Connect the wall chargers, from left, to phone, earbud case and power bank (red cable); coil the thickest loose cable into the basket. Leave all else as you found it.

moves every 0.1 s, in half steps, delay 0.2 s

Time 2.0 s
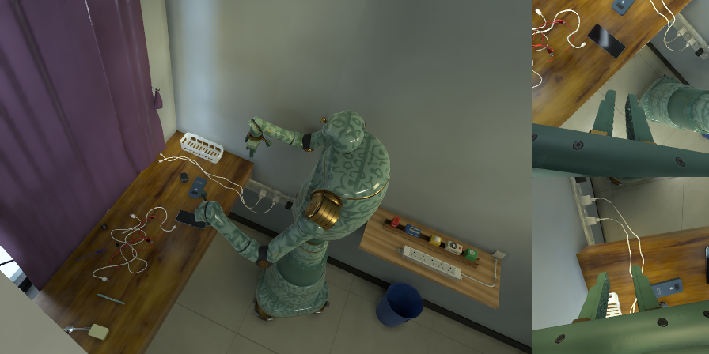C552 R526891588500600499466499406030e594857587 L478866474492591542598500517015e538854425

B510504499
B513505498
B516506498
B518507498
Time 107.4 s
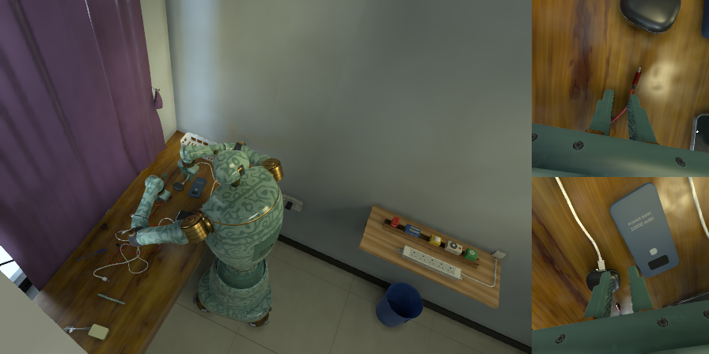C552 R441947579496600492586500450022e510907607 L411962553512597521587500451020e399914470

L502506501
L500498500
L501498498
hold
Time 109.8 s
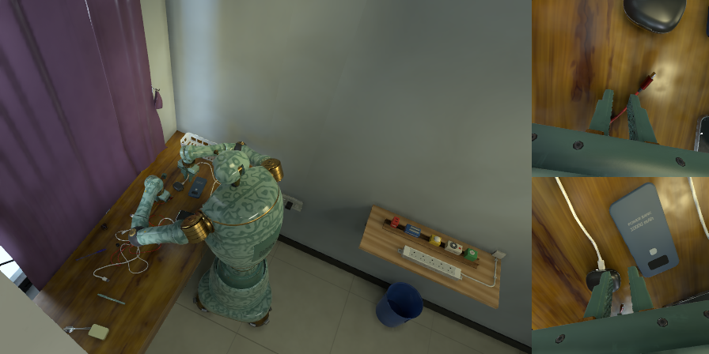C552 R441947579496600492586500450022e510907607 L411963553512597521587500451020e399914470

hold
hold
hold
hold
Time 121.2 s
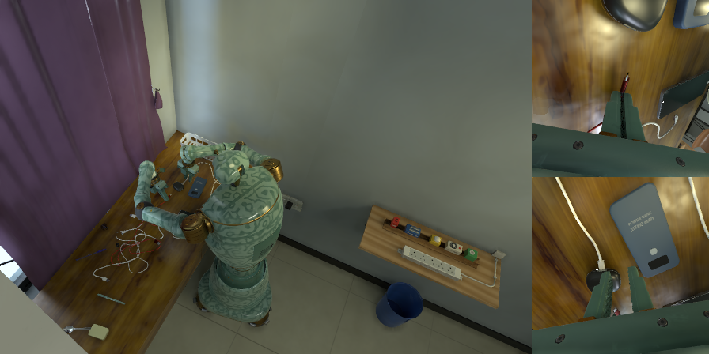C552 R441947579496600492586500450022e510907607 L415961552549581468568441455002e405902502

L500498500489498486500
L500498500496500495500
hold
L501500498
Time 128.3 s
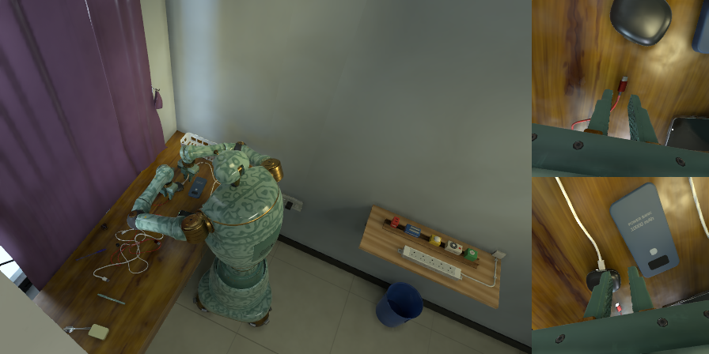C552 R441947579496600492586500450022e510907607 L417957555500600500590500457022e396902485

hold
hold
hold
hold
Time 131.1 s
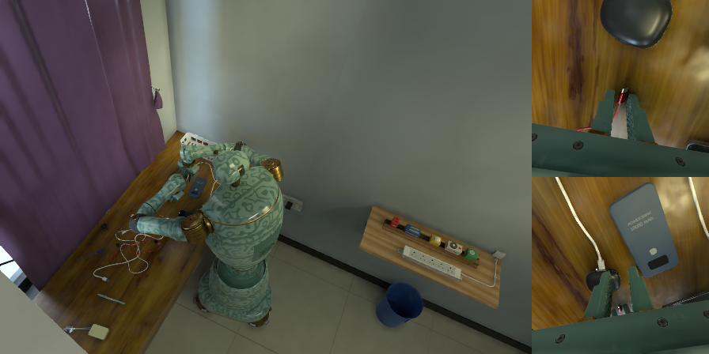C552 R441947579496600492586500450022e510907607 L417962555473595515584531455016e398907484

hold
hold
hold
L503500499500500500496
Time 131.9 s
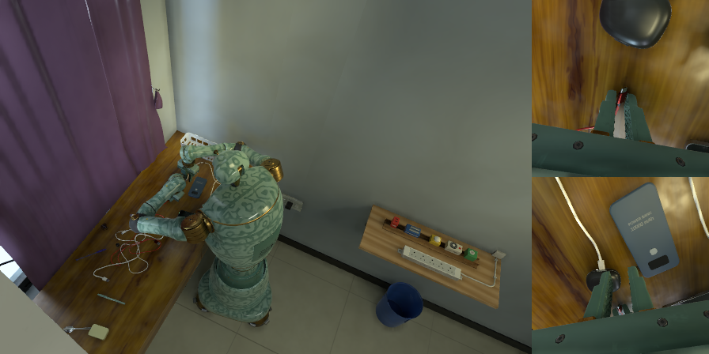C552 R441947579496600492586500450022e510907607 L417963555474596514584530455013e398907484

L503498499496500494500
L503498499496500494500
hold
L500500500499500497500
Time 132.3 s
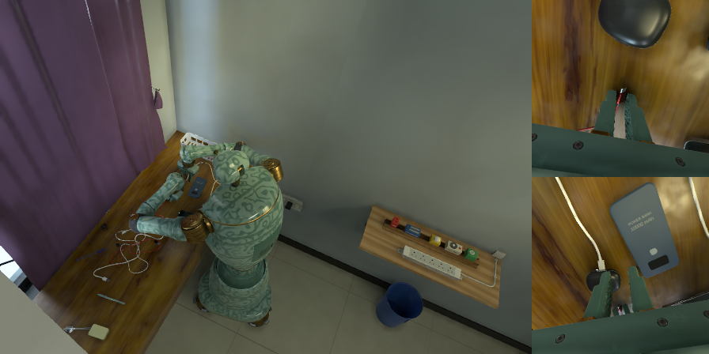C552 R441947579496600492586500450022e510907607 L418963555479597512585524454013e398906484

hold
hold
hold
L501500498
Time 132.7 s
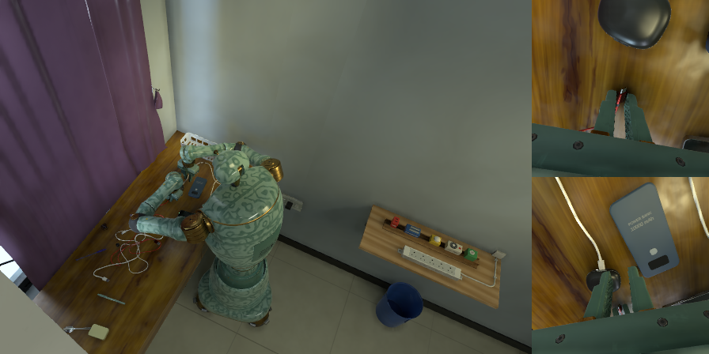C552 R441947579496600492586500450022e510907607 L418963555481597511586522454013e398906484

L501502498
L501506498
L500508500
L500498500
hold
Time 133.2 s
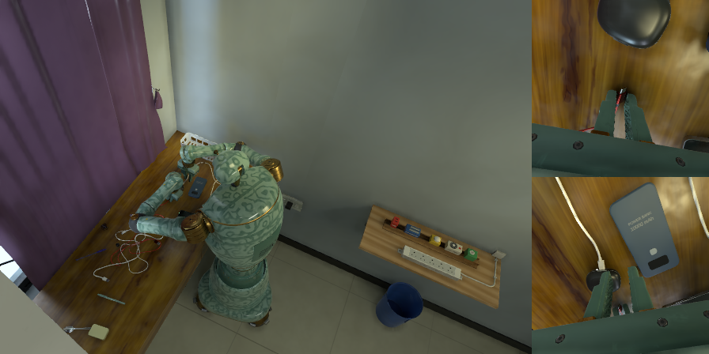C552 R441947579496600492586500450022e510907607 L418963555480597511586523454012e398907484

hold
hold
hold
hold
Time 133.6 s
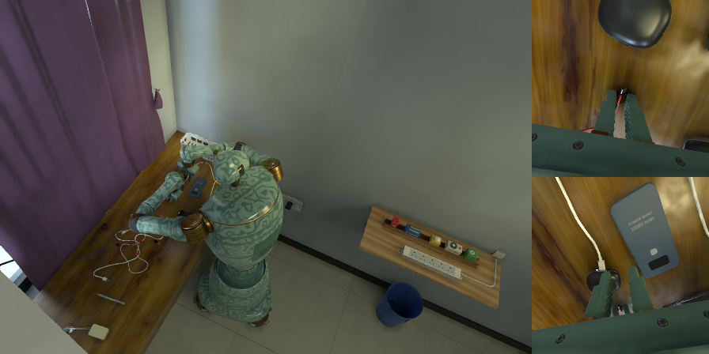C552 R441947579496600492586500450022e510907607 L418963555480597511586522454013e398906484

L501500498500500500497
hold
L503500499500500500497
hold
hold
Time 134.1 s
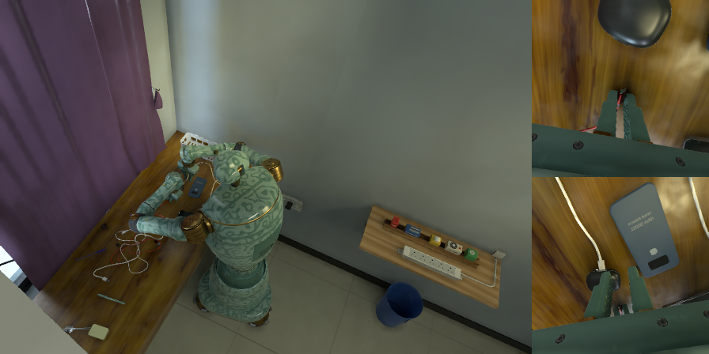C552 R441947579496600492586500450022e510907607 L418963555480597511586522454009e398907484

L500498500
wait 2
L500498500497500496500
L500500500495500493500
L500500500495500488500
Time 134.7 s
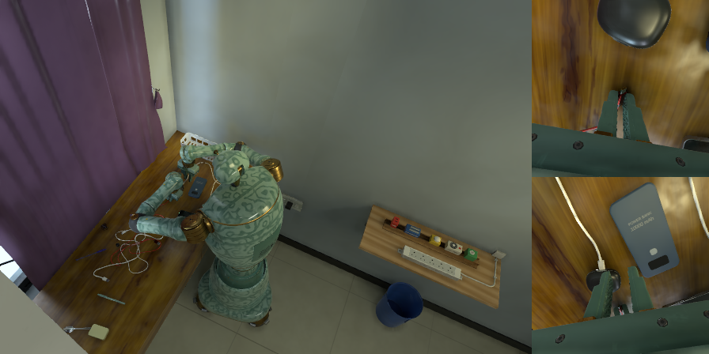C552 R441947579496600492586500450022e510907607 L418963555482598510586520454008e398906484

L501498498492500485500
L501498498490500484500
L502500501490500484500
L502500501494500486500
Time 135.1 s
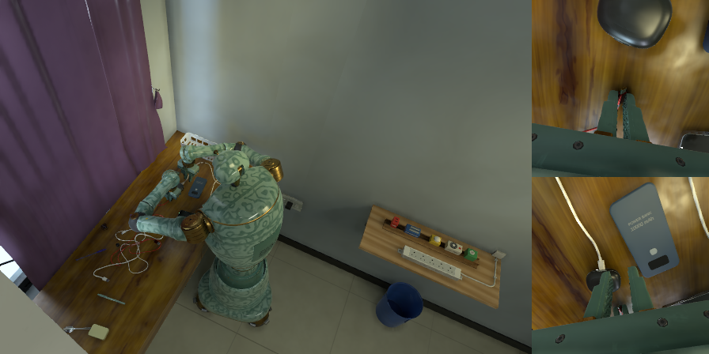C552 R441947579496600492586500450022e510907607 L418963555492600504588509453008e398905485

L501498498496500491500
L501498498496500495500
L500498500499500497500
hold
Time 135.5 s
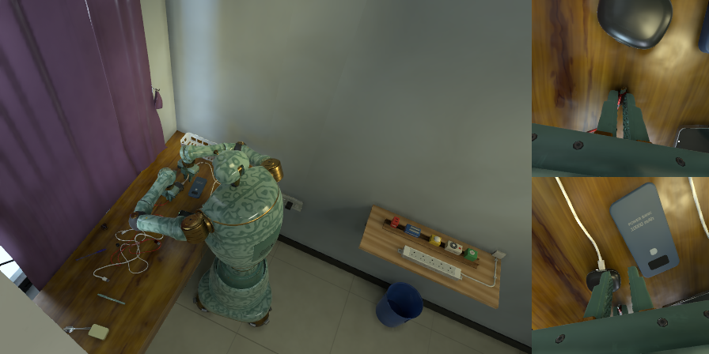C552 R441947579496600492586500450022e510907607 L418963555499600500588500452008e398905486

L501500498
hold
hold
L500502500
L500508500
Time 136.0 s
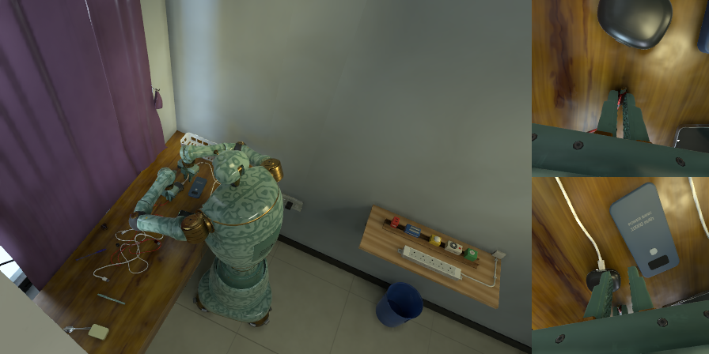C552 R441947579496600492586500450022e510907607 L418963555500600500588500453008e398905486

L501512498
L501516498
hold
L500510500499500502497
L500512500
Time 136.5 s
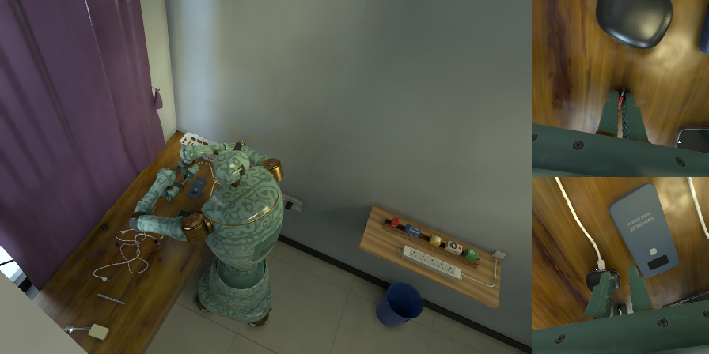C552 R441947579496600492586500450022e510907607 L418964555500600500588500453006e398906486

L500512500500500500500
L498514499500500500507
hold
hold
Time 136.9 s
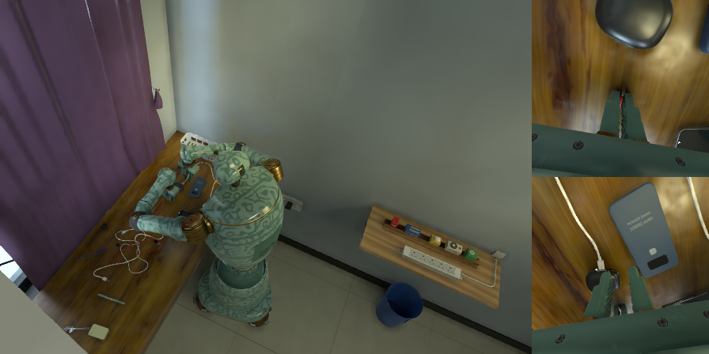C552 R441947579496600492586500450022e510907607 L418964555500600500588500453005e398906486

hold
hold
L500502500500500500490
L501500498
L508498497
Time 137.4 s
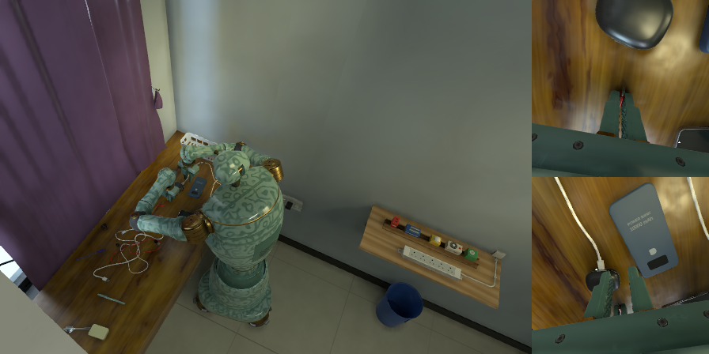C552 R441947579496600492586500450022e510907607 L418964555500600500588500453005e398905486

L518494496
L528494494
L530498493
L528500494
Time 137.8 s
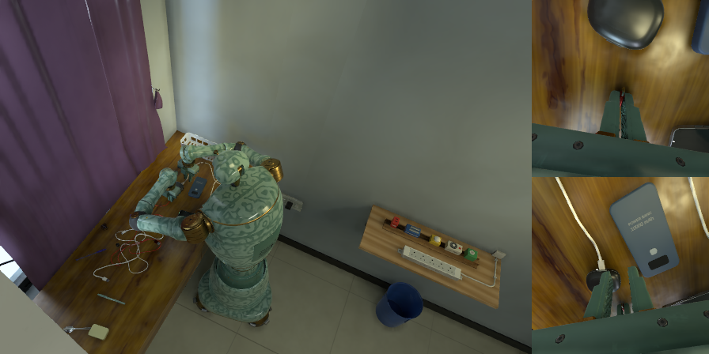C552 R441947579496600492586500450022e510907608 L421963554500600500588500453005e398905486

L521500495500500500517
L513500497
hold
hold
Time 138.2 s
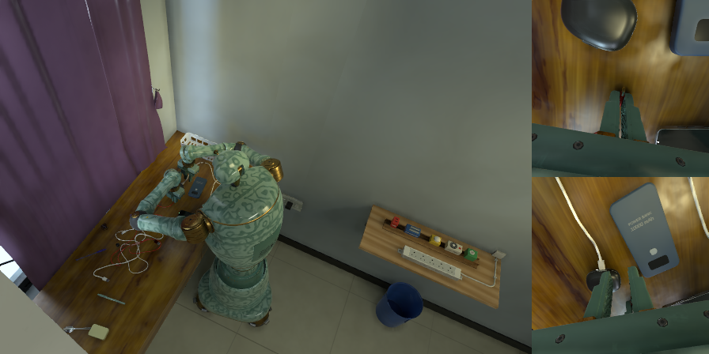C552 R441947579496600492586500450022e510907607 L426963553499600500588501453022e399906487

hold
hold
L501490498
L499478497
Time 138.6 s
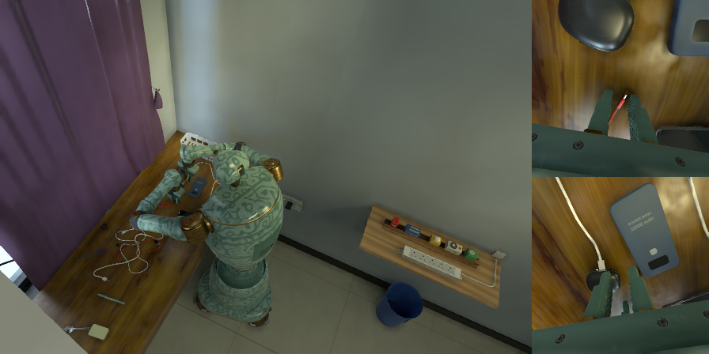C552 R441947579496600492586500450022e510907607 L426963553500600500588500453022e399906487

L496464495
L491452491500498500500
R499498497 L477448475500496500500
R496498491500502500500 L459450457500494500500
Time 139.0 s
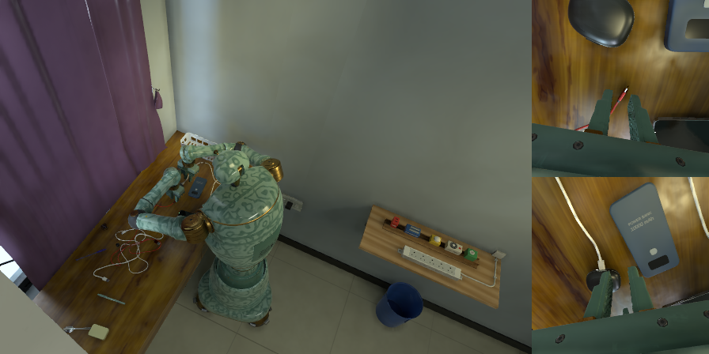C552 R441947579496600492586500450022e510907607 L424955552500600501588501453022e396901486

R487496473500504500500 L445454440498492499500
R477494457500508500496 L436456431498492499500
R468492441503510499500 L434458428498492499500
R461494431503512499500 L434458428500490500500
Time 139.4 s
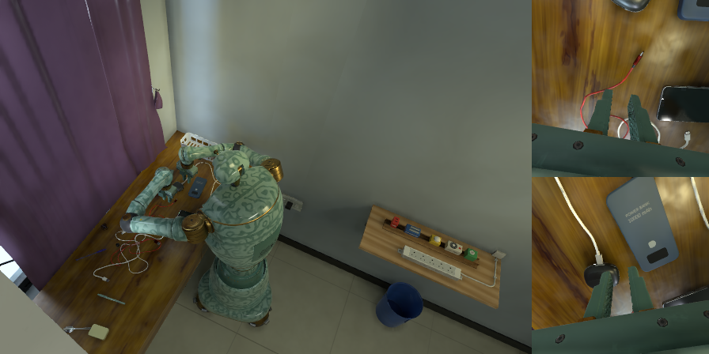C552 R438947574496600492585499447018e506906605 L414946541500600500591501458022e390893472

R459496427500514500500 L436460431500490500500e493474418
R461502431500512500500 L441462436498492499500e499478428
R463512441 L455470452498494499500
R466524449502504501500 L471480469
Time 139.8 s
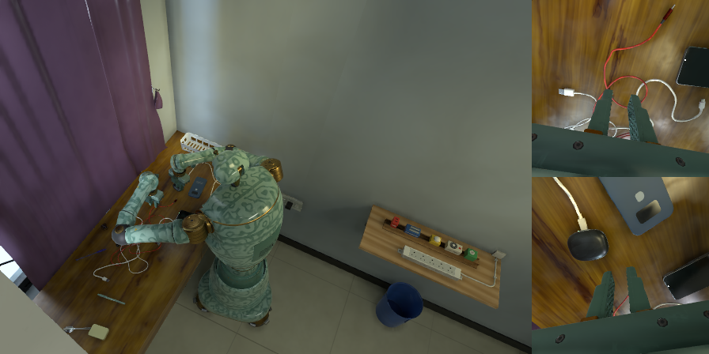C552 R428947558496600494579499439018e495904596 L399937525500600501593500464022e388887455

R468534457 L486490484
R472534463499500502500e482522452 L496498494500498500500
R481526472
R489516483
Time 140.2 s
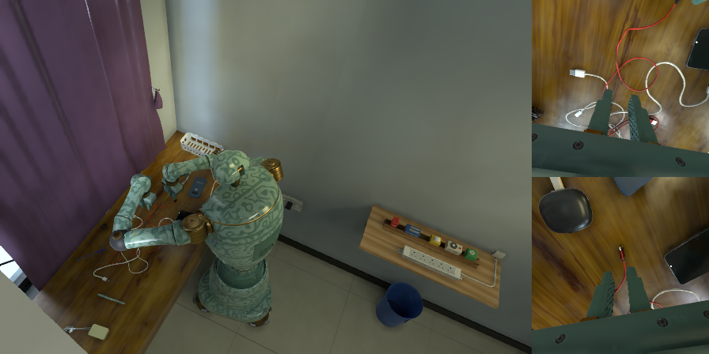C552 R422953549497600495578499438018e488906585 L396935522500600501594500466022e389885450

R495508493
hold
L500498500
hold
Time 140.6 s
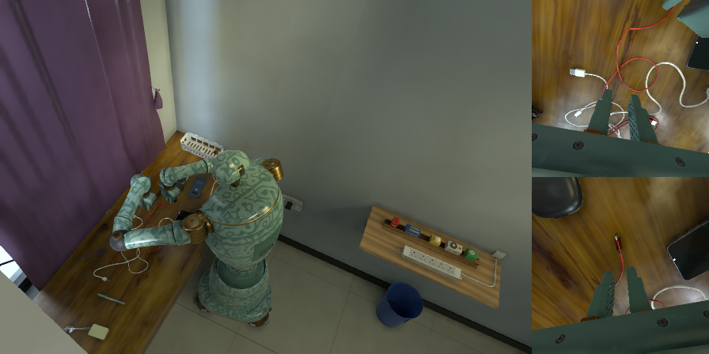C552 R420955547496600494579500438018e487908582 L396935522500600501594500466022e389885450

R500502500500500500497
R503512499504502497500
R504524497506504496500
R505530496507506495500
R506528496505506494500
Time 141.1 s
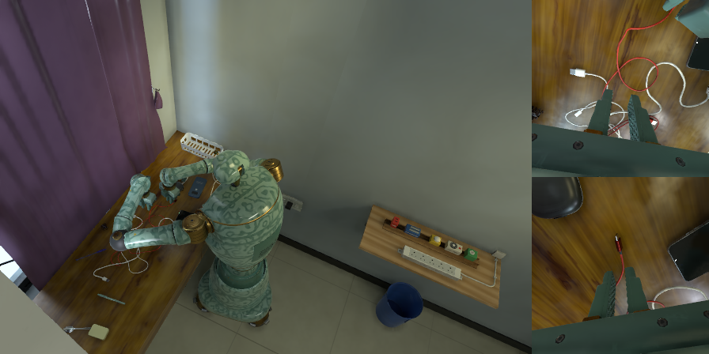C552 R421957547497600496578500437015e487908580 L396935522500600501594500466022e389885450

R505516498504504497500
hold
hold
hold
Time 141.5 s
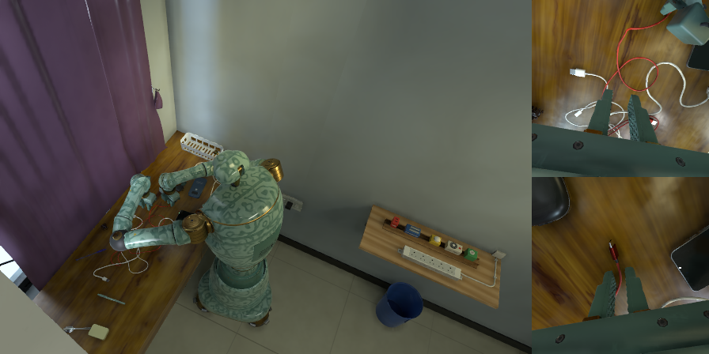C552 R422962546500600500576500435015e487909579 L396935522500600501594500466022e389885450

R500500500
R500502500
R501504498
R501506498
R500506500
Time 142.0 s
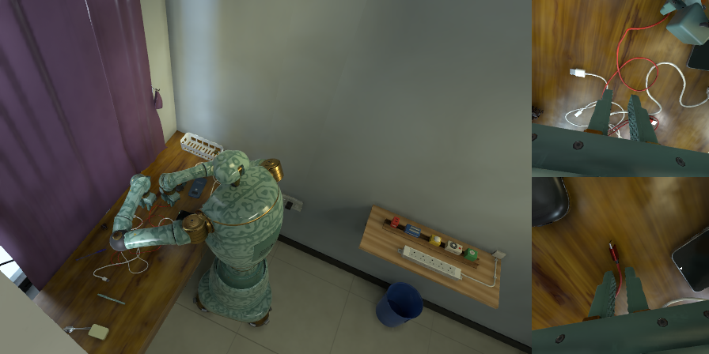C552 R421962546500600500576500434015e487910578 L396935522500600501594500466022e389885450

R500506500
R502506501
R502506501
R500506500
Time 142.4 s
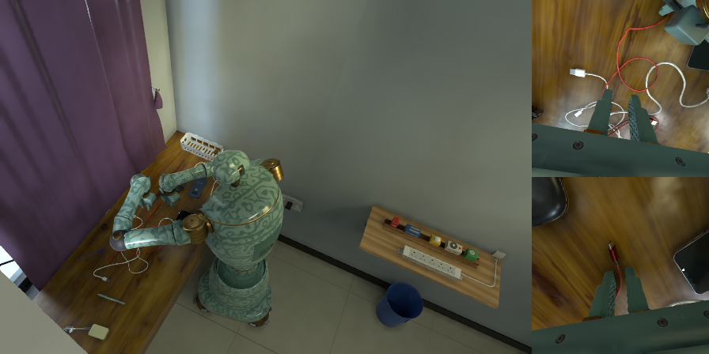C552 R421964546500600500576500435015e487910578 L396935522500600501594500466022e389885450

R500498500
hold
hold
R503500499
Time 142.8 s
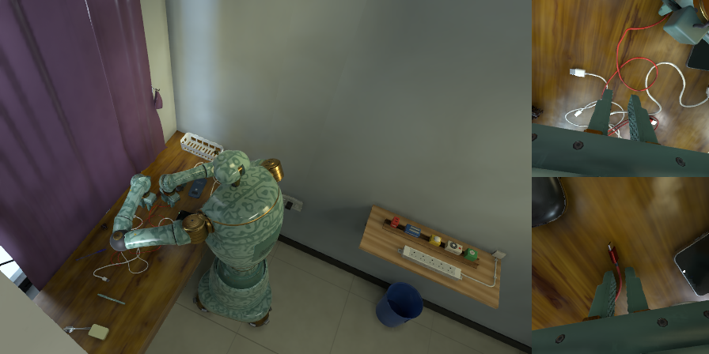C552 R421964546500600500576500435015e487910578 L396935522500600501594500466022e389885450

hold
hold
R500500500500500500495
hold
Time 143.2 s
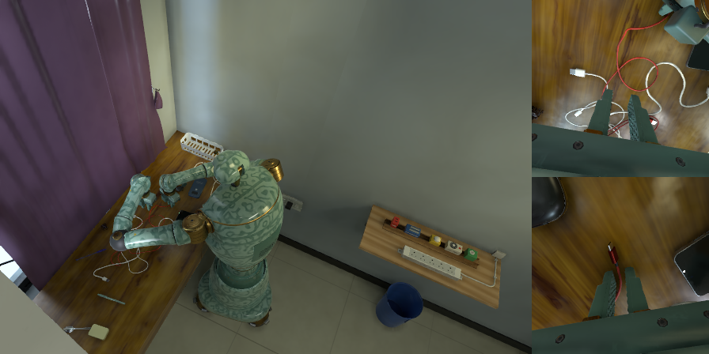C552 R421964546500600500576500435015e487910578 L396935522500600501594500466022e389885450

hold
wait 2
R501498498500500500497
hold
R501500498500500500497
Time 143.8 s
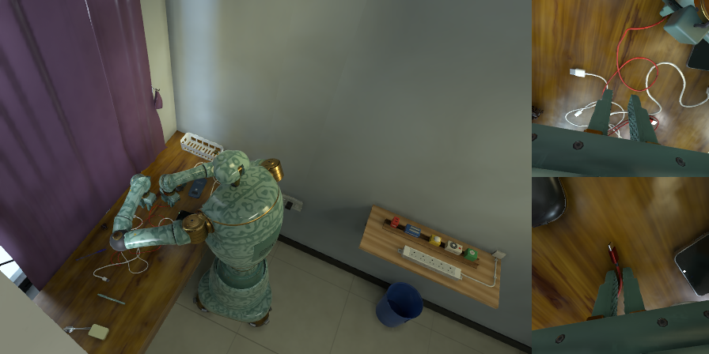C552 R421964546500600500576500435003e487910578 L396935522500600501594500466022e389885450

hold
hold
hold
hold
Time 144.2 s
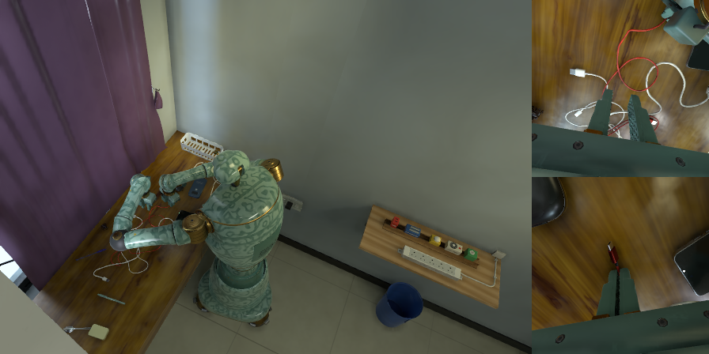C552 R421964546500600500576500435002e487910578 L396935522500600501594500466022e389885450

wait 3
R500482500511496510500
R501464498519492521500
R502456496520490526500
R501458498520490526500
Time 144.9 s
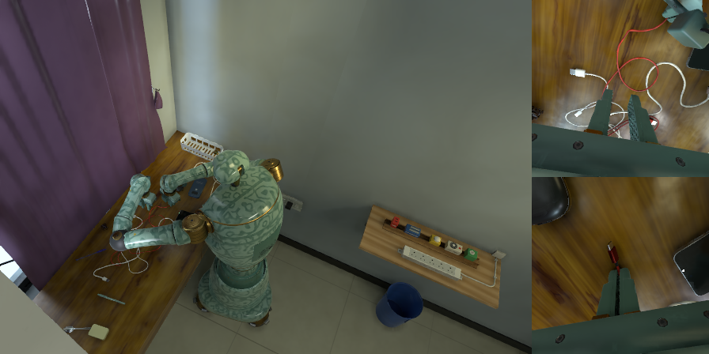C552 R421959546490599508577513438002e488910580 L396935522500600501594500466022e389885450

R496470503518490527500
R493482505514490530500
R494486504511490531500
R492486503511490531500
